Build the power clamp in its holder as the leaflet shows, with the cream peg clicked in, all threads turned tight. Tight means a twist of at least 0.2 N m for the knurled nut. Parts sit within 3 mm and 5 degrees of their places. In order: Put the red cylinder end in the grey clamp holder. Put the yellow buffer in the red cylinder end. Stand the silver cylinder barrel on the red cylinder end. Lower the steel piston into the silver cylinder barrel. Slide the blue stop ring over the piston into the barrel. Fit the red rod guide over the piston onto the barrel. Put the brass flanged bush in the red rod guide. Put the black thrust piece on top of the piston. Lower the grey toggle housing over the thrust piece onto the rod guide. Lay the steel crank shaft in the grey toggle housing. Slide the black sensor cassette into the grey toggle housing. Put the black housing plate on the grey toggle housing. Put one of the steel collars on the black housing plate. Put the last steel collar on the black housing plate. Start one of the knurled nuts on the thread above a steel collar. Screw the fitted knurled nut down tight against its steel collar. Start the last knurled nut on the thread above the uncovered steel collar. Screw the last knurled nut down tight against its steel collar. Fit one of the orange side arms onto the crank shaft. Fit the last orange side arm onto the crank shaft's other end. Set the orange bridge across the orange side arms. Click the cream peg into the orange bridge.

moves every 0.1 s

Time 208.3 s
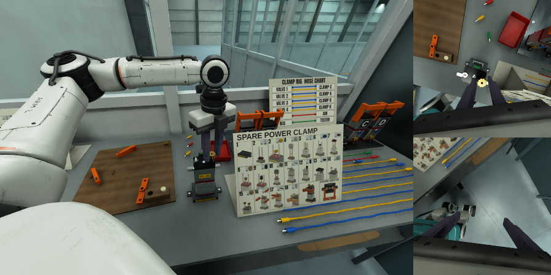C536 R588555222500600500580500440128e611520158 L503585341500600501576500565033e428521335 E536536

L500500500500445499467
L500500500499458500500
L500500500500472500500
L500500500500486500500
hold
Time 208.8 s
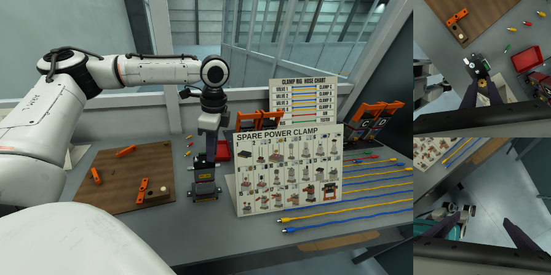C536 R588555222500600500580500440128e611520158 L503585341500600500528500596025e428519335 E536536

hold
L500500500500500500500
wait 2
L500500500500515500500
L500500500500531500500e499501500
L500500500500543500500
L500500500500551500500
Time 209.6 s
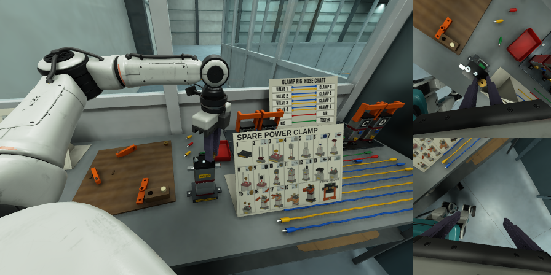C536 R588555222500600500580500440128e611520158 L503585341500600500565500576025e428520335 E536536

L500500500500555500500e500503501
L500500500500557500500
L500500500500557500500
L500500500500556500500e500504501
L500500500500556500500
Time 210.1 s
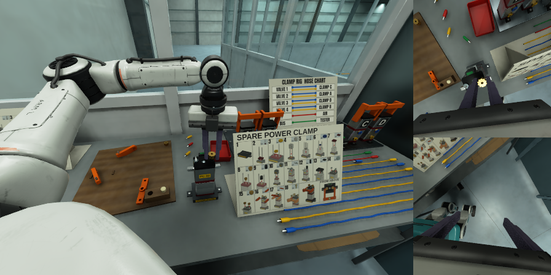C536 R588555222500600500580500440128e611520158 L503585341500600500598500480025e428522335 E536536

L500500500500557500500
L500500500500557500500e499501500
L500500500501556500500
L500500500501556500500
L500500500500557500500
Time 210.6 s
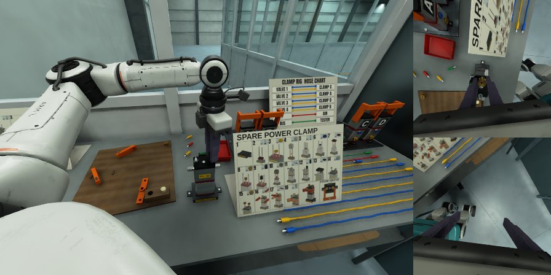C536 R588555222500600500580500440128e611520158 L503585341500600500528500404025e428524336 E536536

L500500500500557500500e502503501
L500500500500557500500
L500500500500556500500
L500500500501556500500e499501500
L500500500501557500500
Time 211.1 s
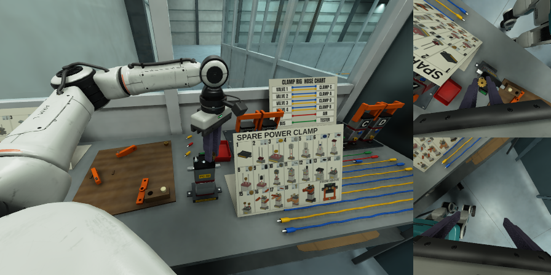C536 R588556222500600500580500440128e611520158 L503586341500600500428500431025e428526336 E536536

L500500500500557500500
L500500500500556500500
L500500500500556500500e500500500
L500500500500557500500
L500500500501557500500
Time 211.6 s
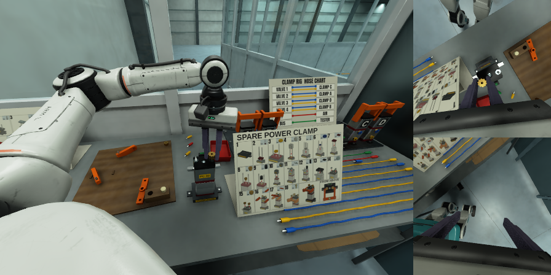C536 R588556222500600500580500440128e611520158 L503586342500600500405500531025e429528337 E536536

L500500500500556500500
L500500500500555500500e499501500
L500500500500547500500
L500500500500536500510
L500500500500520500508
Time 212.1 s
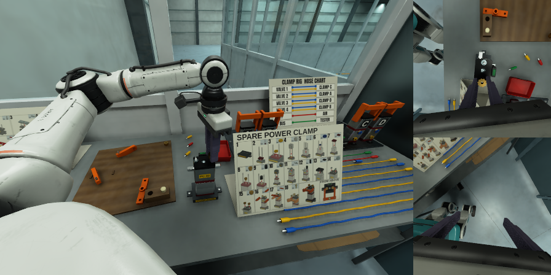C536 R588555222500600500580500440128e611520158 L503586341500600500468500595025e429529337 E536536

hold
L500500500500501500500
hold
hold
L500500500500497500500
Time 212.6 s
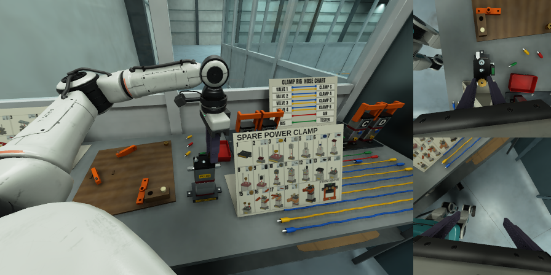C536 R588555222500600500580500440128e611520158 L503585341500600500474500597033e429530337 E536536

L500500500500485500500
L500500500500471500500
L500500500500457500500e498495499
L500500500500447500500
L500499500500443500500
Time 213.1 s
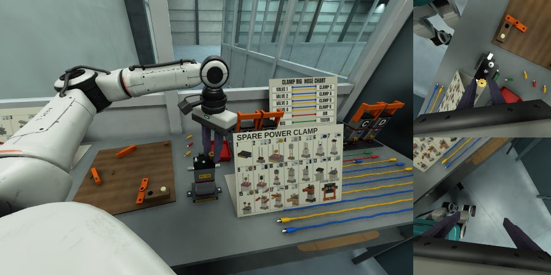C536 R588555222500600500580500440128e611520158 L503586341500600500422500562033e429528337 E536536

L500500500500443500500
L500500500500443500500e499496499
L500500500500443500500
L500500500500443500500
L500500500500443500500e498495499
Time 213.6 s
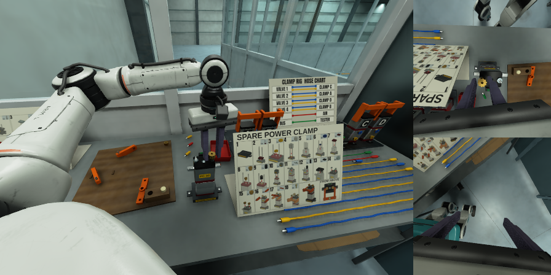C536 R588555222500600500580500440128e611520158 L503585341500600500409500459033e428527337 E536536

L500500500500442500500
L500500500500442500500
L500500500500443500500
L500500500500443500500e499495499
L500500500500443500500
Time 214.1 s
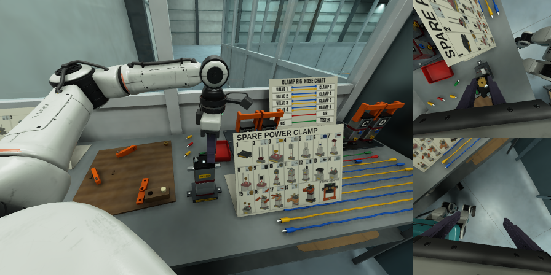C536 R588555222500600500580500440128e611520158 L503586341500600500496500400033e428525336 E536536

L500500499500443500500
L500500500500443499500e500496499
L500500500500443499500
L500500500499442500500e500495499
L500500500499442500500
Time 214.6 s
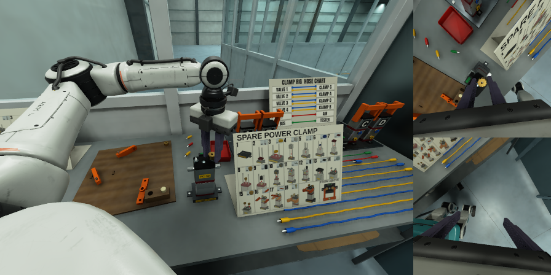C536 R588556222500600500580500440128e611521158 L503586341500600500587500451033e428523336 E536536

L500500500500443500500
L500500500500443500500e498494498
L500500500500443499500
L500499500500443499500
L500500500499443500500
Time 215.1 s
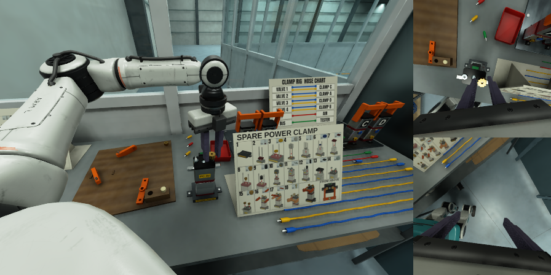C536 R588555222500600500580500440128e611520158 L503585341500600501583499555033e428521335 E536536

L500500500499445500467e501495499
L500500500500457500500
L500500500500472500500
L500500500500486500500
hold
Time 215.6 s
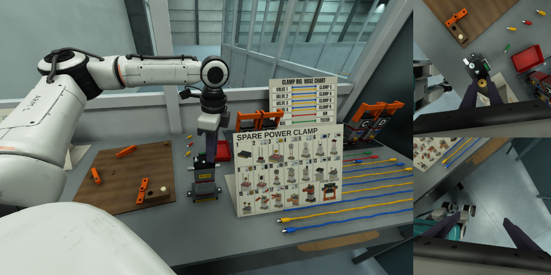C536 R588556222500600500580500440128e611520158 L503586341500600500529500596025e428519335 E536536

hold
hold
hold
L500500500500514500500
L500500500500530500500
L500500500500543500500e500501500
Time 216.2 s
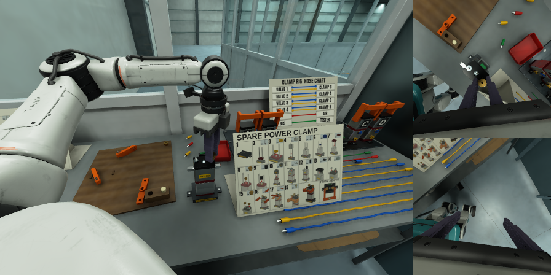C536 R588555222500600500580500440128e611520158 L503586341500600500557500582025e428520335 E536536

L500500500500552500500
L500500500500556500500
L500500500500557500500e500503501
L500500500500557500500
L500500500500556500500
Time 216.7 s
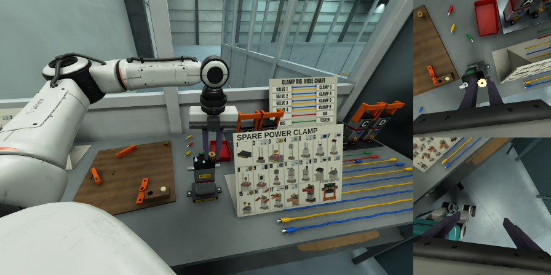C536 R588555222500600500580500440128e611520158 L503586341500600500599500490025e428522335 E536536

L500500500500556500500e500504501
L500500500500556500500
L500500500500557500500
L500500500500557500500e499501500
L500500500500556500500
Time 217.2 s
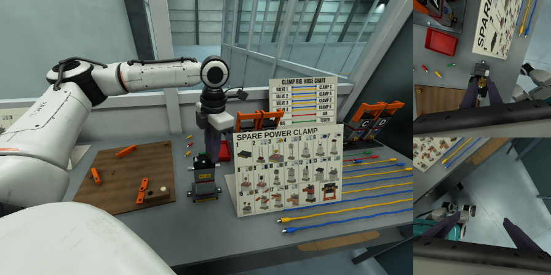C536 R588556222500600500580500440128e611520158 L503586341500600500538500407025e428524336 E536536

L500500500500556500500
L500500500500557500500
L500500500500557500500e498501500
L500500500500556500500
L500500500500556500500
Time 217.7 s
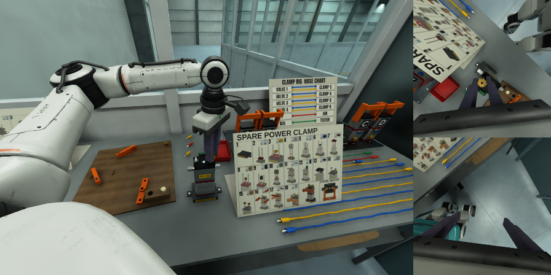C536 R588556222500600500580500440128e611520158 L503586341500600500436500423025e428526336 E536536

L500500500500556500500
L500500500500557500500e499501500
L500500500500557500500
L500500500500556500500
L500500500500556500500
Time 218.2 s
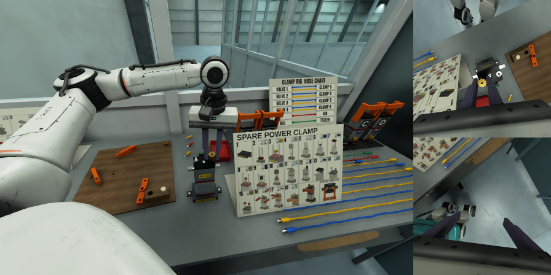C536 R588555222500600500580500440128e611520158 L503586341500600500402500521025e429528337 E536536

L500500500500557500500e499501500
L500500500500557500500
L500500500500555500500
L500500500500546500500
L500500500500536500510
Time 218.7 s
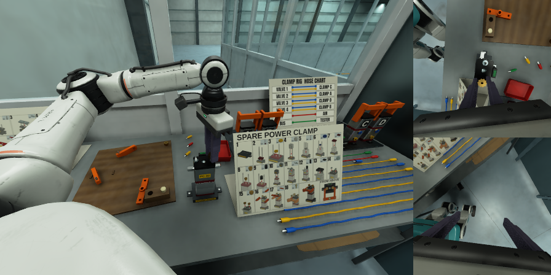C536 R588555222500600500580500440128e611520158 L503586341500600500462500593025e429530337 E536536

L500500500500520500508
L500500500500506500500
hold
L500500500500498500500
L500500500500486500500e498495499
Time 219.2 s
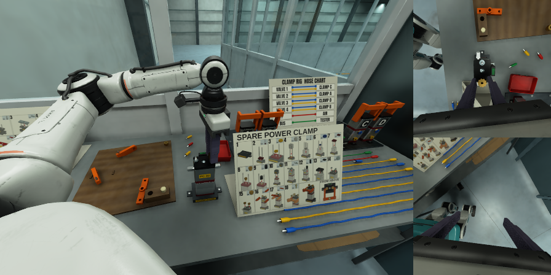C536 R588555222500600500580500440128e611520158 L503586341500600500470500595033e429530337 E536536

L500500500500472500500
L500500500500458500500
L500500500500449500500
L500500500500446500500e499495499
L500500500500445500500
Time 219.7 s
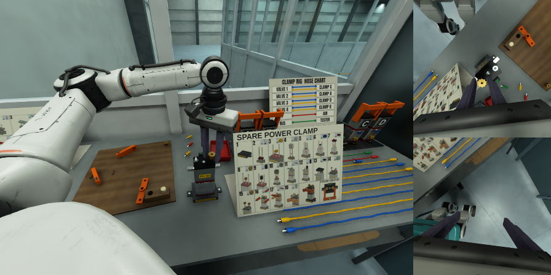C536 R588555222500600500580500440128e611520158 L503586341500600500407500537033e429528337 E536536

L500500500500445500500
L500500500500445500500
L500500500500445500500e499495499
L500500500500445500500
L500500500500445500500
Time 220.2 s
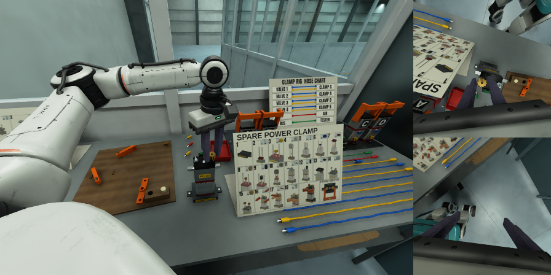C536 R588555222500600500580500440128e611520158 L503586341500600500422500437033e428526336 E536536

L500500500500445500500
L500500500500445500500e500495499
L500500500500445500500
L500500499500445500500
L500500500499445500500e500496499
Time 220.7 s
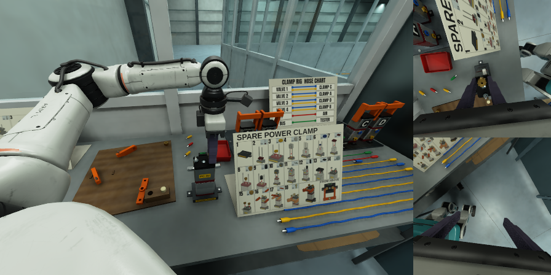C536 R588555222500600500580500440128e611520158 L503586341500600500516500401033e428525336 E536536

L500500500499445500500
L501499500500445500500
L500500500500445500500e499496499
L500500500500445500500
L500500500500445500500
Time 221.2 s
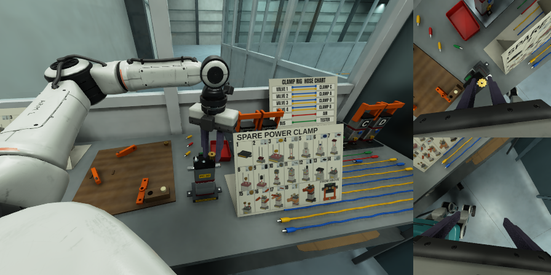C536 R588555222500600500580500440128e611520158 L503586341500600500594500466033e428523336 E536536

L500500500500446500500e499495499
L500500500500446499500
L500500500500447499467
L500500500500459500500
L500500500500473500500e501496499
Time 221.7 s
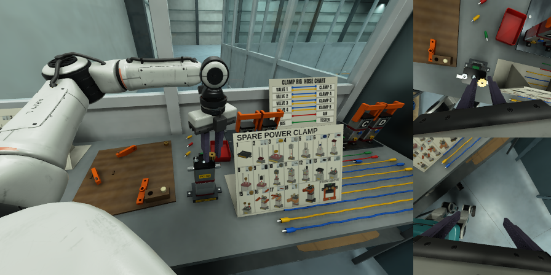C536 R588556222500600500580500440128e611521158 L503586341500600500585500553025e428522335 E536536

L500500500500486500500
hold
hold
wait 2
L500500500499515500500
L500500500499531500500
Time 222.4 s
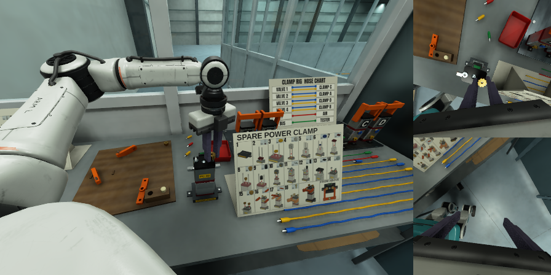C536 R588555222500600500580500440128e611520158 L503586341500600500586500551024e428521335 E536536

L499500500500544500500
L499500500500553500500e499501500
L500500500500556500500
L500500500500557500500
L500500500500557500500
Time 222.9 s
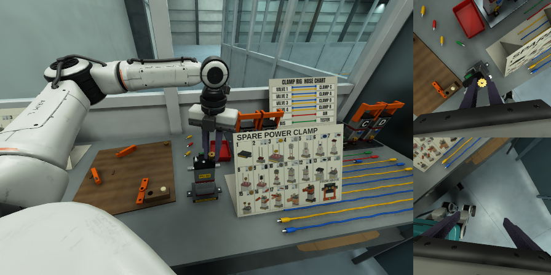C536 R588555222500600500580500440128e611520158 L503586341500600500590500457024e428523336 E536536

L500500500500557500500e501503501
L500500500500557500500
L500500500500558500500
L500500500500558500500e499501500
L500500500500557499500
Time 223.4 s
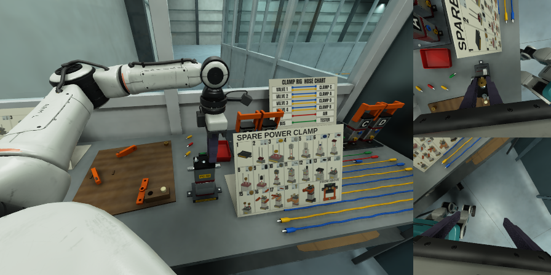C536 R588556222500600500580500440128e611521158 L503586341500600500503500400024e428525336 E536536

L500500500500557500500
L500500500500558500500
L500500500500558500500e499501500
L500500500500557500500
L500500500500553500500
